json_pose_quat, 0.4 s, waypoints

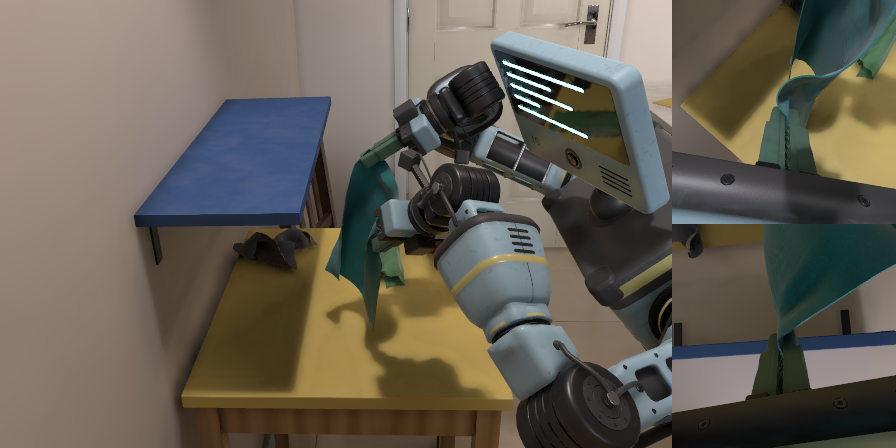R 587 -41 325, 84 -1 -54, -7 99 -12, 2. L 567 101 235, 52 -55 -65, -84 -46 -29, 2. Base. Camera 563 1013 715, 7 -90 -44, -100 -6 -5
{"right": {"position": [0.587, -0.041, 0.325], "rotation": [0.478, -0.061, 0.876, -0.038], "gripper": 0.002}, "left": {"position": [0.567, 0.101, 0.235], "rotation": [0.088, 0.749, -0.515, 0.409], "gripper": 0.002}, "base": [0.000, 0.000, 0.000]}

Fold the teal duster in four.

{"right": {"position": [0.583, -0.052, 0.313], "rotation": [0.435, 0.050, 0.898, 0.025], "gripper": 0.003}, "left": {"position": [0.568, 0.105, 0.246], "rotation": [0.022, 0.765, -0.517, 0.384], "gripper": 0.003}}
